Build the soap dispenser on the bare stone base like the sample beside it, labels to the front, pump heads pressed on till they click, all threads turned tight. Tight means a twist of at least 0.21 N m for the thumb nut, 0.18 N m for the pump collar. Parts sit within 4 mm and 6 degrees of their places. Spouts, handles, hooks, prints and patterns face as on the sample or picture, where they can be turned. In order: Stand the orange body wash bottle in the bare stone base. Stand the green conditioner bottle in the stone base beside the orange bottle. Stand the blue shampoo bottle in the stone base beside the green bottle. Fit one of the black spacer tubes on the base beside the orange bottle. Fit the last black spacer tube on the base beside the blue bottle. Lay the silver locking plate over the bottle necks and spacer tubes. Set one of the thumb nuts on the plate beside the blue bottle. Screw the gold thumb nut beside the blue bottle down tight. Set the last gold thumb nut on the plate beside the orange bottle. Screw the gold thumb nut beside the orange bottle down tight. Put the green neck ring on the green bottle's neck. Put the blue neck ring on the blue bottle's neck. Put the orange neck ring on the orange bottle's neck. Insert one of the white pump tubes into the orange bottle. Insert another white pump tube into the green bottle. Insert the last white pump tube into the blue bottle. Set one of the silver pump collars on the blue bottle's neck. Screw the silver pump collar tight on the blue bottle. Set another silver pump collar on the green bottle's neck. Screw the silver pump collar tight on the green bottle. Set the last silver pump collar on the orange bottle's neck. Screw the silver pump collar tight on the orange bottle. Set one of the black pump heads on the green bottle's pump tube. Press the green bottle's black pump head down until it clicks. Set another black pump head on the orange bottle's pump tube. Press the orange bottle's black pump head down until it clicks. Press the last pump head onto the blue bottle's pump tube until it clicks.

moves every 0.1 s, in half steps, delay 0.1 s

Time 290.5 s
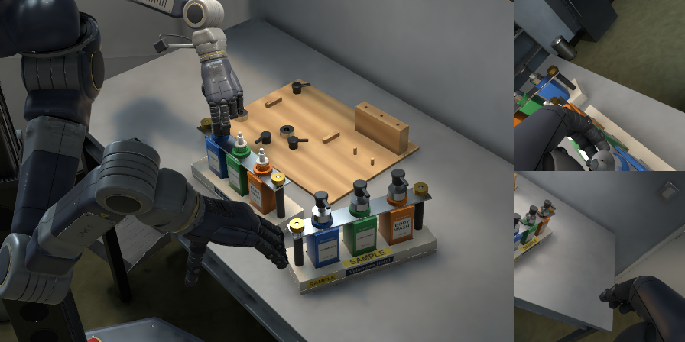C539 R477693441500600500592500540096t515488623i521606624m504606625r487607622l472604602e407697447 L458750602500600500476500597028t515474624i524431625m506431625r490459563l479460557e394693674

L499500502500602500500r500500497l500500498
L499500502500602500500e613474481
L497500501500602500500r500499497l500499498
L497500501500602500500
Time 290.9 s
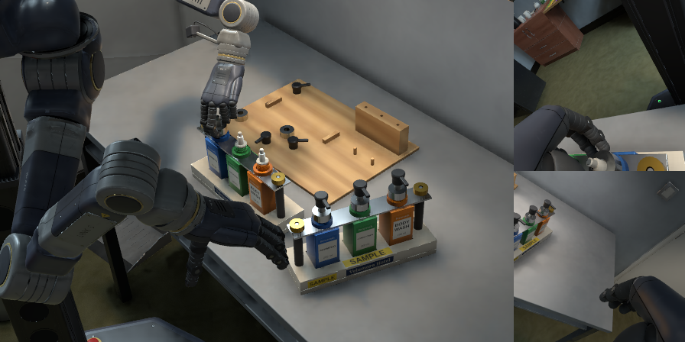C539 R478693441500600500592500540096t515488623i521606624m504606625r487607622l472604602e407697447 L459750602500600500547500588028t516474624i524431625m506431625r490460559l479460554e417688672

L496500502500602500500e598470454
L496500502501602498500t500491498i499505499m500505498
L496500502501602498500t500499500i500501500m500501500r500500501l500500501e578470447
L498500503500582500500t500501500i500498500m500498500
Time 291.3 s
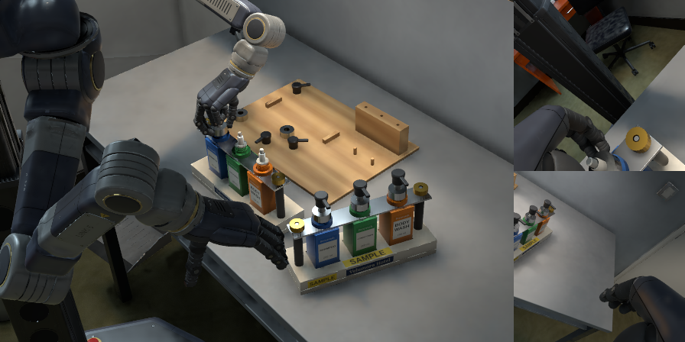C539 R478693441500600500592500540096t515488623i521606624m504606625r487607622l472604602e406697447 L459750602500600500598500520028t515475624i523431625m506431625r490459557l478459553e442681659

L498500503500540500500t500502500i500497500m500497500
L496500502500488500500t500503500i500496500m500496500
L496500502500440500500e463512533
L498500503498410499500i500499500m500498500
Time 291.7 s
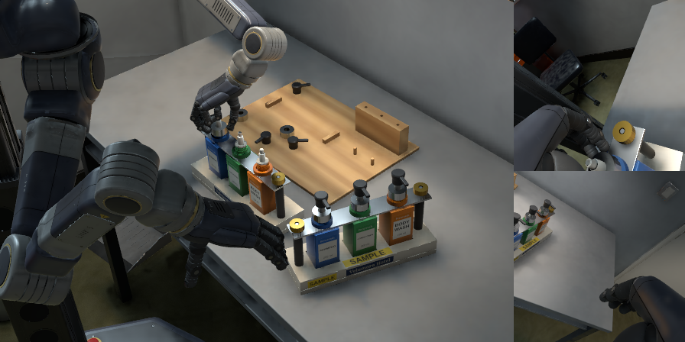C539 R477693441500600500592500540096t515488623i521606624m504606625r487607622l472604602e406697447 L458750602500600500600500498034t516477624i524428625m506428625r490459558l478459553e444680657

L499498502498400499500t500502500r500501502l500501501
L497498501500398500500r500502503l501502503e411528548
L497500501500398500500i500499500r500502503l501501504
L497500501500398500500r500500502l501501504e394524536
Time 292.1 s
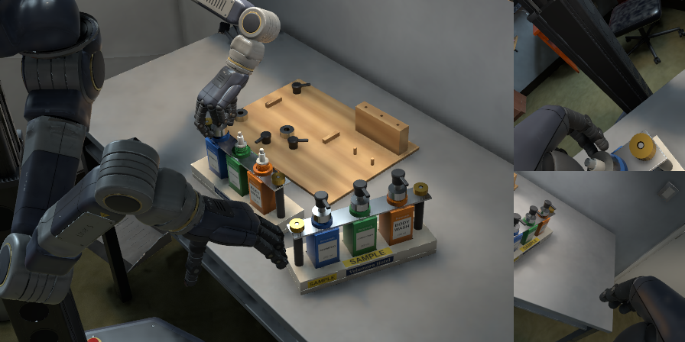C539 R477693442500600500592500540096t515488623i521606624m504606625r487607622l472604602e407697447 L458750602500600500576500565038t515479624i524427625m506426625r490460560l478460555e428686668

L497498501500398500500t500501500r500500502l500500502
L497498501500398500500t500495500i500505500m500505500r500499504l500500502e390520518
L497500501500398500500i500505500
L497498501498418499500i500505500m500505500
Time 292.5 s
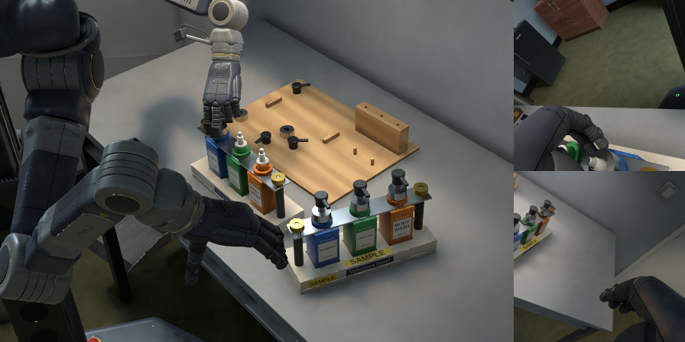C539 R477693441500600500592500540096t515488623i521606624m504606625r487607622l472604602e407698447 L458751602500600501508499600037t515479624i524427625m506427625r490460564l479461559e404691674

L500498500498460499500t499496500i500499500m500500499
L499500502500512500500t499500500i500501500m500501500
L499502502502560501500t500494499i499504500m500504499r500500499l500500499
L499500502500590500500t501488497i499508499m500508498r500500497l500500497
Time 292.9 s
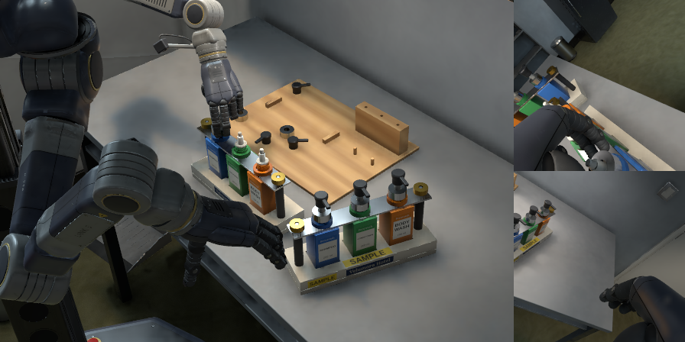C539 R477693441500600500592500540096t515488623i521606624m504606625r487607622l472604602e407697447 L458750602500600500483500599031t515475624i524429626m506429626r490460566l479461559e399692674

L499500502500600500500t502483495i499510497m500509497l501500497e611474492
L499500502500602500500r500500497
L497500501500602500500t501483495i499510497m500510497r500500497l501499498
L497498501500602500500l500500498e605472461
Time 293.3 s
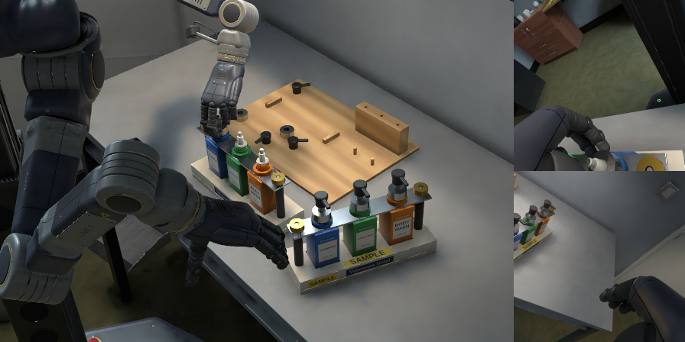C539 R478693441500600500592500540096t515488623i521606624m504606625r487607622l472604602e407697447 L459751602500600500555500583028t516474624i524431625m506431625r491460562l479461556e423687670

L496498502500602500500i499510498r500500497l500500498
L496498502500602500500t499490498i499505499m500505499r500500499l500500499e589470450
L496498502500602500500t498499500i500499500m500499500r500500501l500500501
L498498503500584500500t496501500i500498500m500498500e559476453
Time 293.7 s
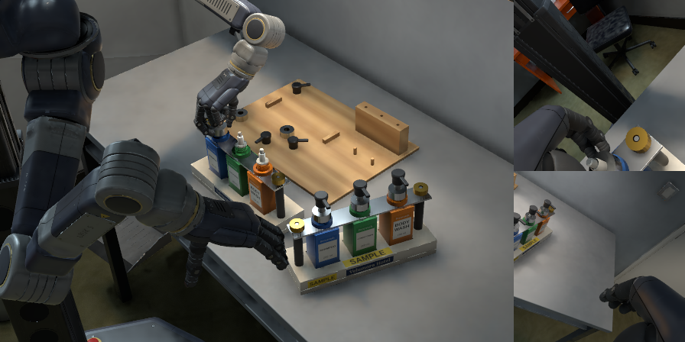C539 R478693441500600500592500540096t515488623i521606624m504606625r487607622l472604602e407698447 L459751602500600500595500530027t520474624i524432625m506432625r491460560l479460554e438682662

L497500501500542500500t496503500i500495501m500497500
Lt497504499i500495500m500497499
L497500501498500499500t499503500i500497500
Lm500498500
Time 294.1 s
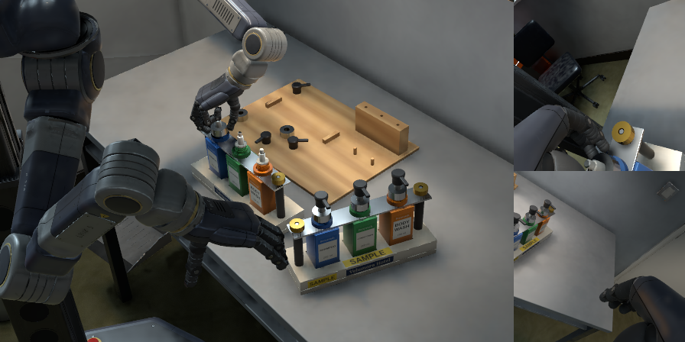C539 R477693441500600500592500540096t515488623i521606624m504606625r487607622l472604602e406697447 L458750602500600500600500492034t516477624i524428625m506428625r491460561l479460555e446679656

L499500502500500500500
Lt499501500r500500502l500500502
Lr500500503
Lt499501500i500499500r499499503l500501502
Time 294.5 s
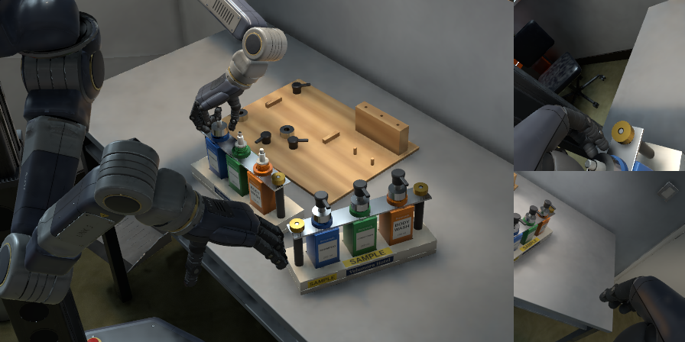C539 R477693441500600500592500540096t515488623i521606624m504606625r487607622l472604602e406697447 L459751602500600500600500492038t516479624i524427625m506426625r491460562l479460556e446679656

L497500501500496500500r499500502l500500502
L497500501500464500500t500501500r500500502
L497498501498428499500e454518539
L496498502498412499500r500500501l501500501
